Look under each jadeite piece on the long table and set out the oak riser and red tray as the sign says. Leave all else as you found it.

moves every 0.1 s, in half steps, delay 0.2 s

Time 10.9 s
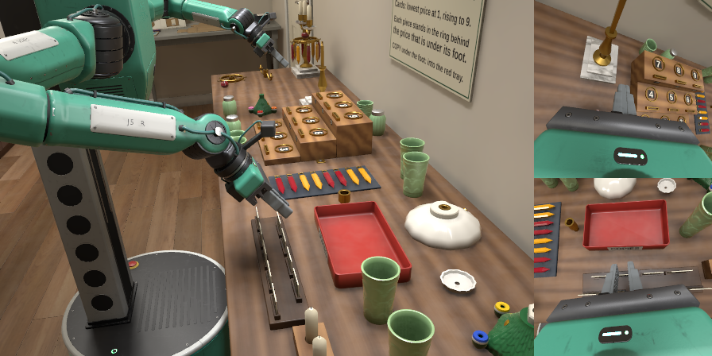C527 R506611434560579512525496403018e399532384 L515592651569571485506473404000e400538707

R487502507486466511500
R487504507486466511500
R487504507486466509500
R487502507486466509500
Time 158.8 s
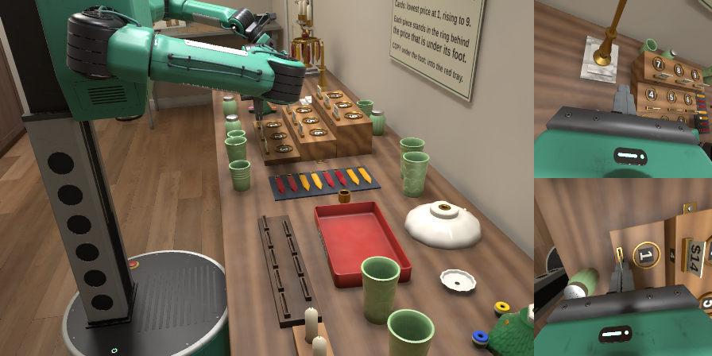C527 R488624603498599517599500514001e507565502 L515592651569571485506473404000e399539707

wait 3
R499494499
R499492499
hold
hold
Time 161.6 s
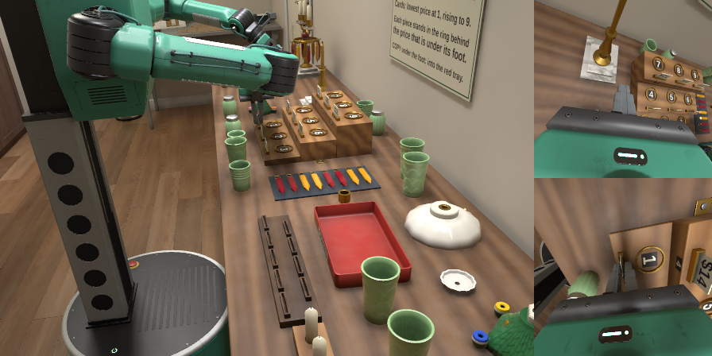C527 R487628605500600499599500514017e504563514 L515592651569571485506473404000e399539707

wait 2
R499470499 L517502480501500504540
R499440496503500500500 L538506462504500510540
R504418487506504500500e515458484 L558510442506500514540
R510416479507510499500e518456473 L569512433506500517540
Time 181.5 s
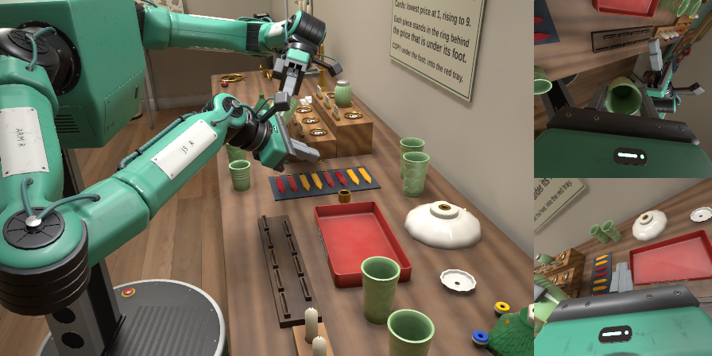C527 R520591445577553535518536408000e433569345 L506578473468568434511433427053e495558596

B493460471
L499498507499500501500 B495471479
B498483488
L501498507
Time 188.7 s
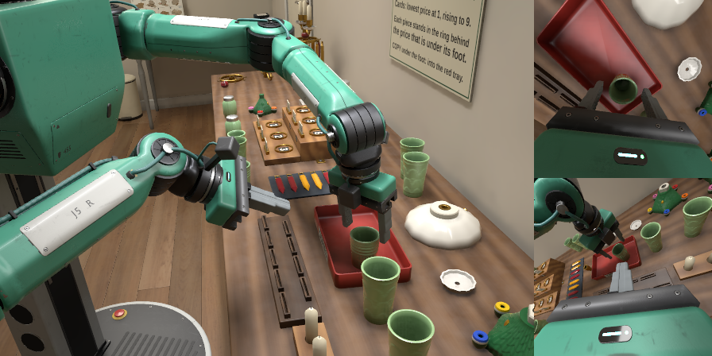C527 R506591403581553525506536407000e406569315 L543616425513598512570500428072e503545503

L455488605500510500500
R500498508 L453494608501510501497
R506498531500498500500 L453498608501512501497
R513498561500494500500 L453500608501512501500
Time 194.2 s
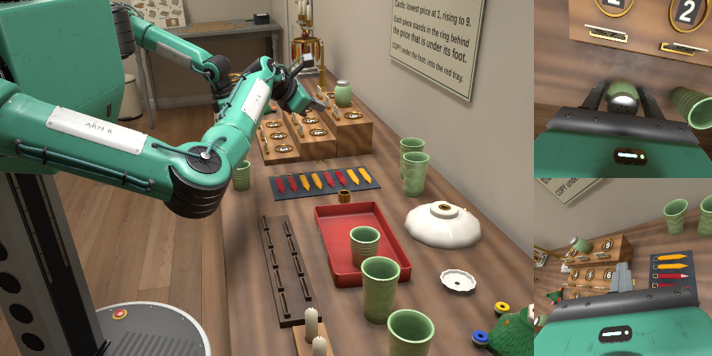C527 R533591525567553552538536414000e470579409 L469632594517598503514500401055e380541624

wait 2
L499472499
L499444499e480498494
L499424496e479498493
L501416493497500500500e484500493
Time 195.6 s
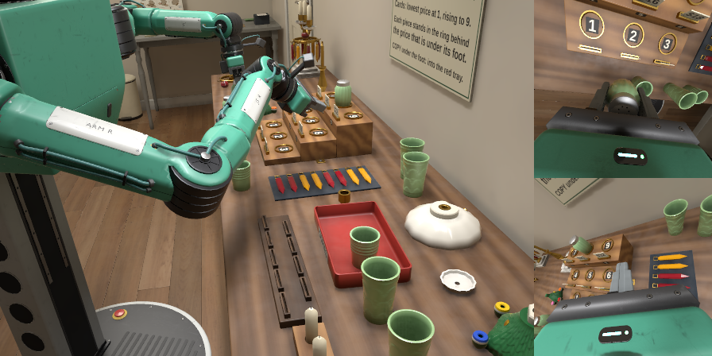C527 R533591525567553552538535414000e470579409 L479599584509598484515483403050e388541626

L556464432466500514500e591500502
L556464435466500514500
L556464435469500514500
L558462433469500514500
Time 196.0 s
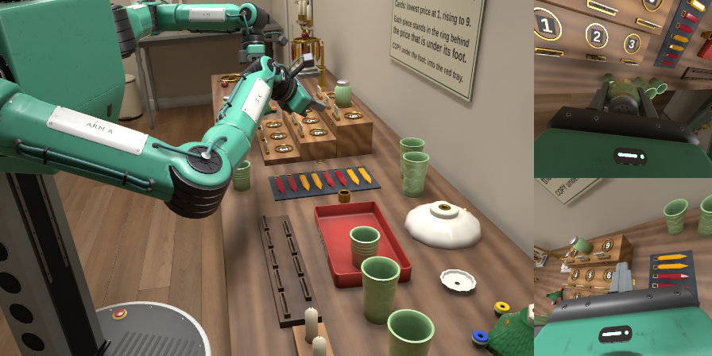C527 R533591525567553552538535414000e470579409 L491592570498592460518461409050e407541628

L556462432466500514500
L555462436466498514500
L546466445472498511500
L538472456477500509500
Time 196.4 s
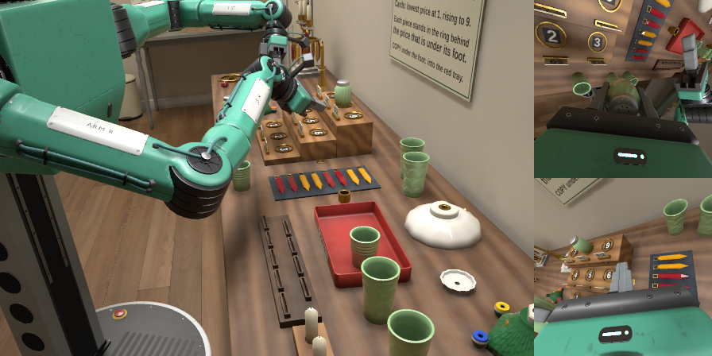C527 R533591525567553552538535414000e470579409 L504585556488579440523443421050e425538626

L520484474487500504500
L504492490
hold
hold
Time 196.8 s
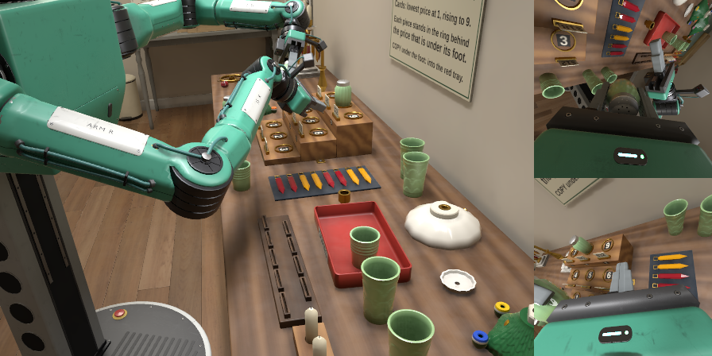C527 R533591525567553552538536414000e470579409 L512579547483567428527433431050e436536623

hold
L499498499
L504504510508500497500
L514516531520500491500
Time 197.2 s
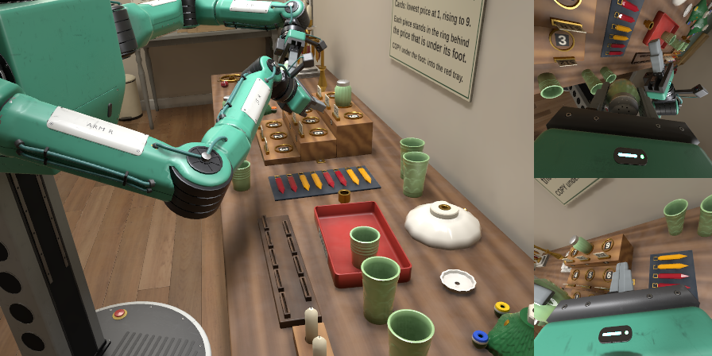C527 R533591525567553552538535414000e470579409 L512579547484567428528433431050e436536623

L523524548531500486500
L527528555535500484500
L529528554537500483500
L527530555537500483500
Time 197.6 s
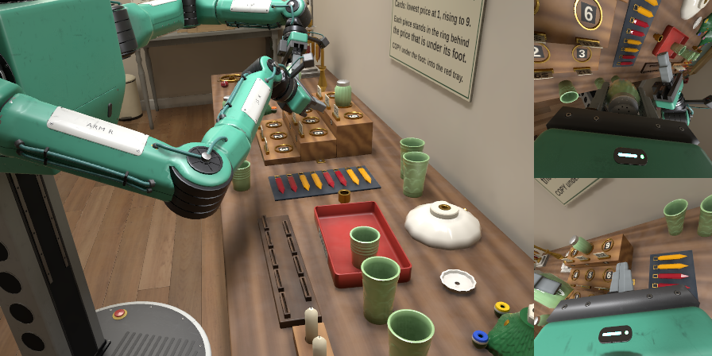C527 R533591525567553552538535414000e470579409 L516584554489579439523443421050e436536623

L529528556537500483500
L527526558537500483500
L529526556538500481500
L529526556538500481500
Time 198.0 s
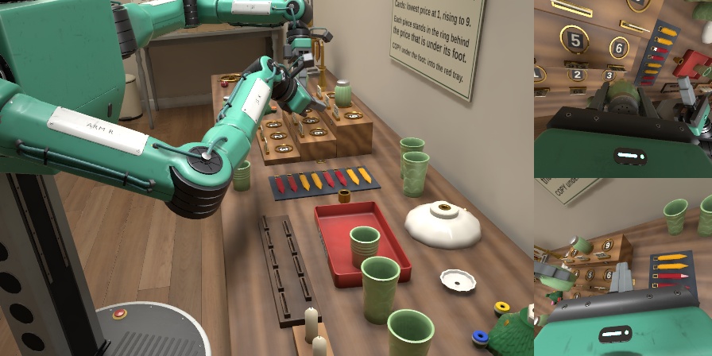C527 R533591525567553552538535414000e470579409 L522590567499592462518463409050e437536623

L529526556537500483500
L529526556537500483500
L526534548532500484500
L516548532523500489500
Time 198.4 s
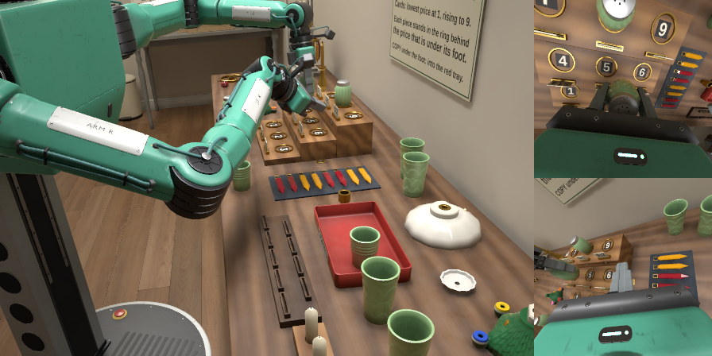C527 R533591525567553552538535414000e470579409 L529597579510599488515486402050e438536623

L507558518513500493500e511500497
L501560507e511500497
L499544501e514500497
L497520497
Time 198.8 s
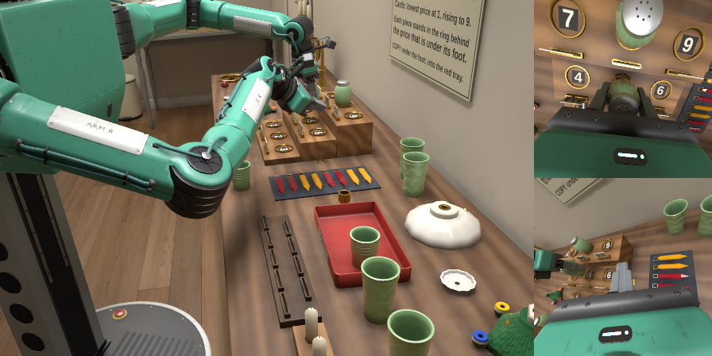C527 R533591525567553552538535414000e470579409 L532607586517598502514500401050e439537622

hold
hold
hold
hold
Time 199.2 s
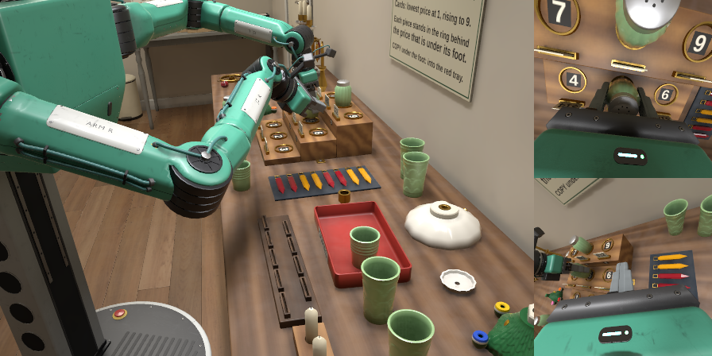C527 R533591525567553552538535414000e470578409 L532612586517598502514500401050e440537622

hold
L496500499
L493504499
L491508497
L493508499
L496508499
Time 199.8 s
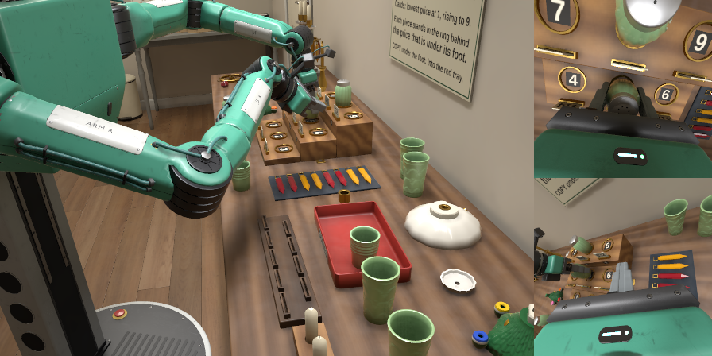C527 R533591525567553552538536414000e470578409 L532613586517598502514500401050e440537622

L496508499
L497508497
L499508499
hold
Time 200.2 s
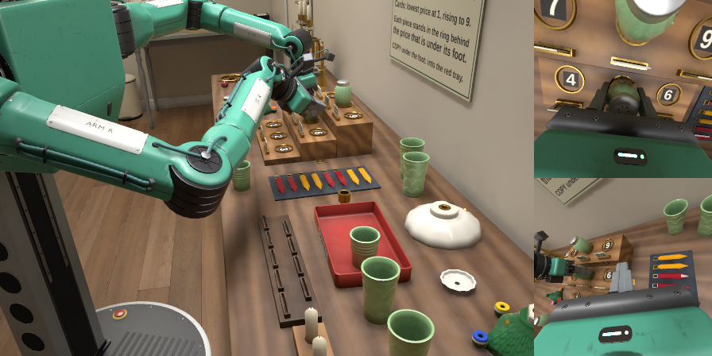C527 R533591525567553552538535414000e470578409 L531615586517598502514500401050e440537622

hold
hold
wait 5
L497496497500500500520
hold
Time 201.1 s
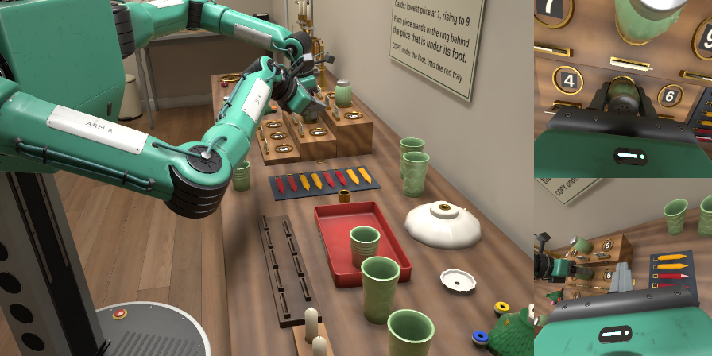C527 R533591525567553552538536414000e470578409 L531617586517598502514500401050e441537622

hold
hold
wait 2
L497472500
L497442500
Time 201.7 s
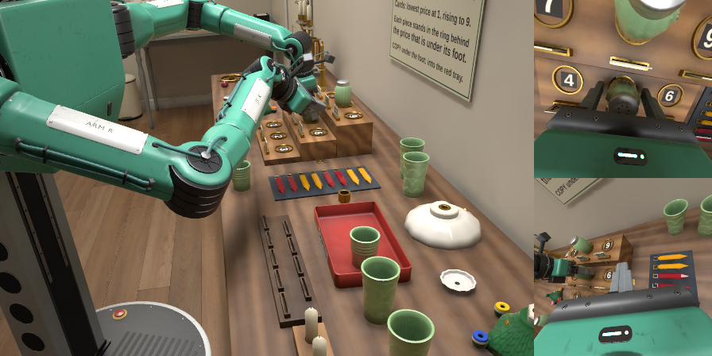C527 R533591525567553552538536414000e470578409 L531616585517598502514500401070e441537622

L499420499
L493416496
L472432489500500503500
L445456479500500506500
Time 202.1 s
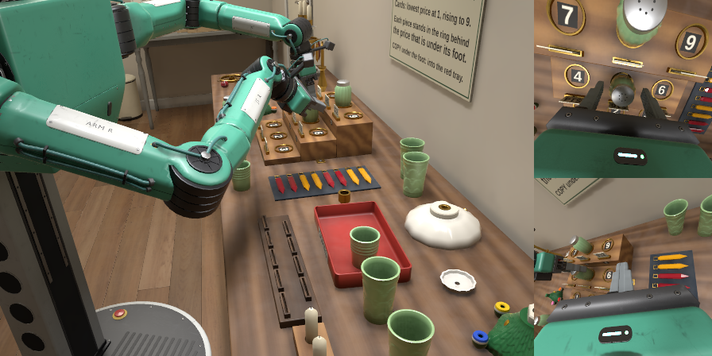C527 R533591525567553552538535414000e470578409 L531605585517598502514500401070e439536622

L418488469499500507500
L402510462499500507500
L397520462500500508500
L397522462499500510503
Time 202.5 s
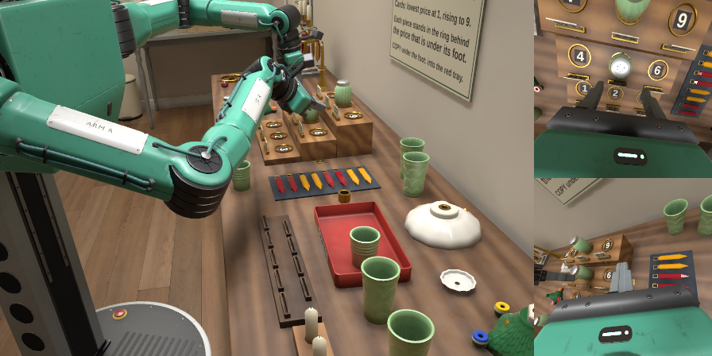C527 R533591525567553552538536414000e470578409 L519598581514599502514500401070e432536625

L397522462499500510500
L395522461499500510500e452504506
L395522461499500510500e453506505
L398524461497500509500e456506502
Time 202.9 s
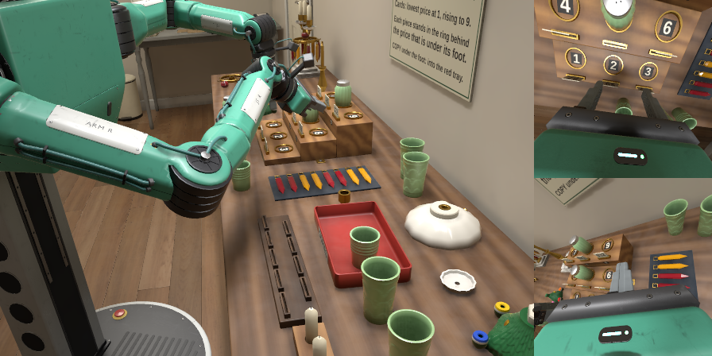C527 R533591525567553552538536414000e470578409 L498603573508600501514500401073e421537627

L406528464497500509500
L418536469499500507500
L445544479500500506500
L474546489
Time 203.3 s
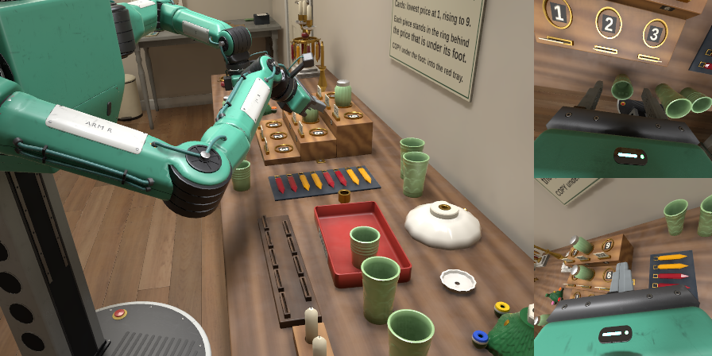C527 R533591525567553552538535414000e470578409 L477609565502600500514500401073e411537628

L493530496
hold
hold
L496498499
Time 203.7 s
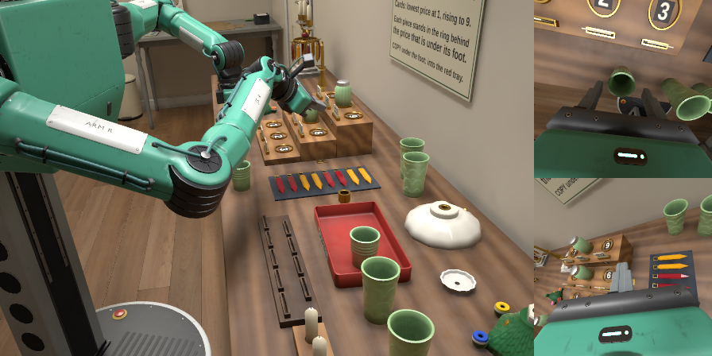C527 R533591525567553552538536414000e470578409 L473617563500600500514500401073e411536628

L499502499
L499514499
L499528501
L499540501
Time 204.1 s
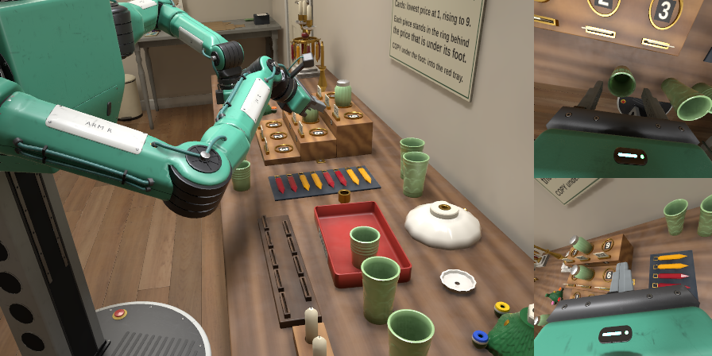C527 R533591525567553552538535414000e470578409 L473617563500600500514500401073e411536628

L499542501
L497540500
L497532500500500500500
L497518500
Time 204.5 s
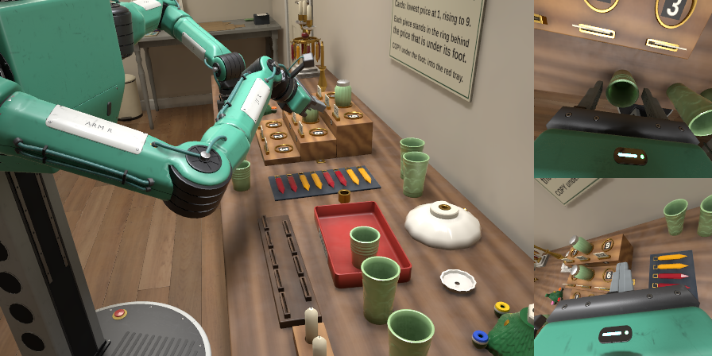C527 R533591525567553552538535414000e470578409 L473626564500600500514500401073e415536628

hold
hold
L499498499500500500468
L499498499
hold
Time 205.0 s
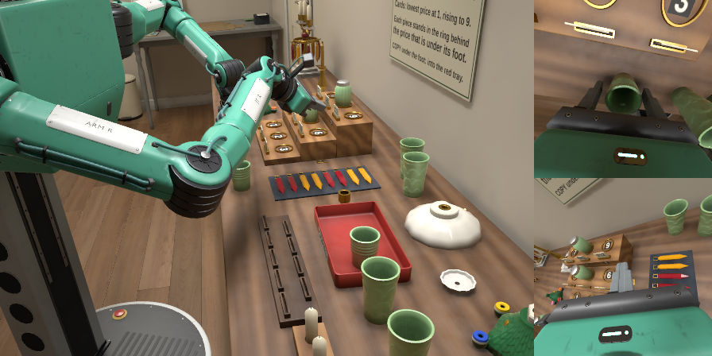C527 R533591525567553552538535414000e470578409 L472629564500600500514500401073e417536627

hold
hold
hold
L497468500e480504500
L499438499e466504503
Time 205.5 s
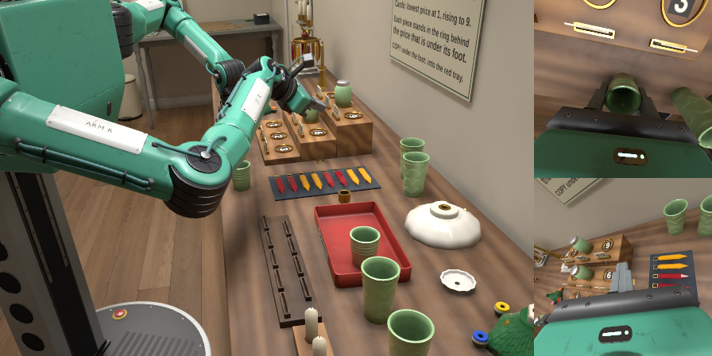C527 R533591525567553552538535414000e470578409 L473629564500600500514500401054e417536627

L501418496497500500500e466504503
L506410494494500503500e475502503
L515410490489500506500e489506500
L527414487483500509500
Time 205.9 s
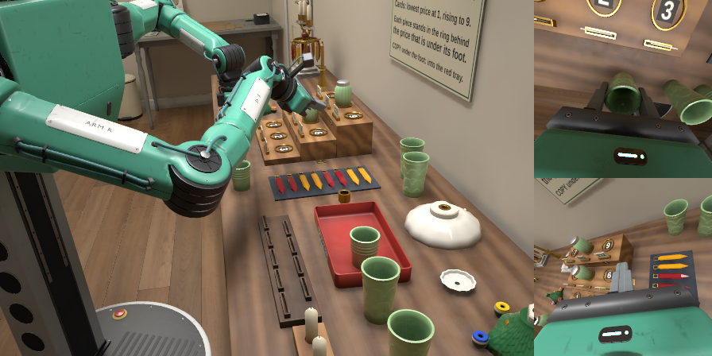C527 R533591525567553552538535414000e470578409 L473617564500600499514499401054e411537628

L539424483475500511500
L548432477469500514500
L554442474466500514500
L555452476466500514500
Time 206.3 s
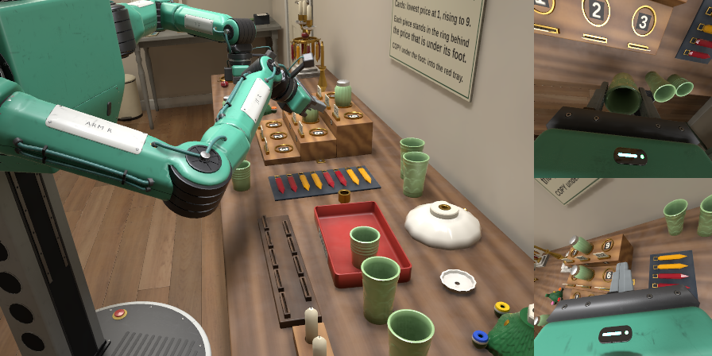C527 R533591525567553552538535414000e470578409 L480600561493598484515485402054e411538628

L555460476465500516500
L555462476465500516500
L555462476465500516500
L554462474465500516500
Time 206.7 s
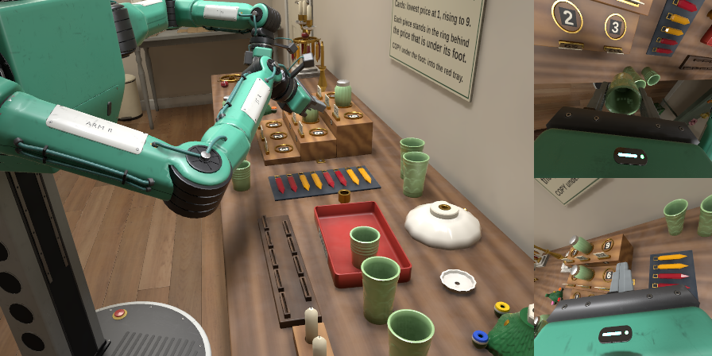C527 R533591525567553552538535414000e470578409 L492591556482590460518463409054e421537627

L554460474465500516500
L554462477468500516500
L551464480469500514500
L544468481472500511500
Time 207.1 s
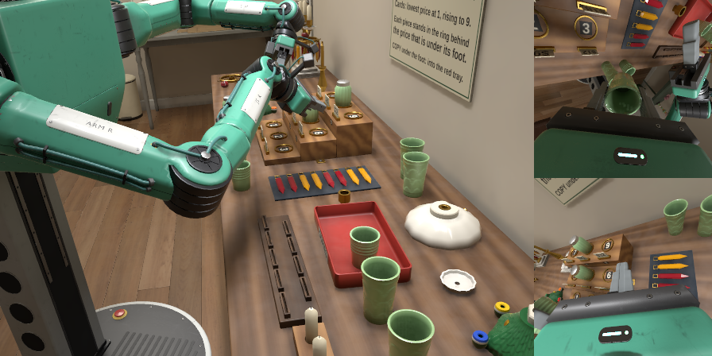C527 R533591525567553552538535414000e470578409 L504583551472574438523443421054e433536624

L524478487483498506500
L506490494494500503500
hold
L496498499500500500500
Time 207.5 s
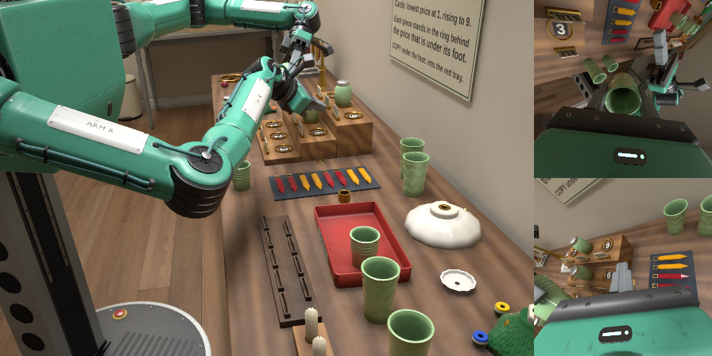C527 R533591525567553552538536414000e470578409 L512578549467561428528433431054e443536621

L499500499501500499500
L509508503511500494500
L518518507524500490500
L527524510531500486500
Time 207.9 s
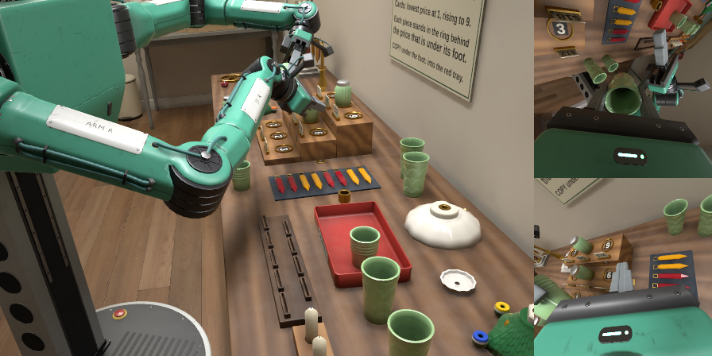C527 R533591525567553552538535414000e470578409 L512578549467562428527433431054e443536621

Re500500503 L527526510532500484500e521488490
L527524513532500484500
L527522513534500483500
L527524513534500483500
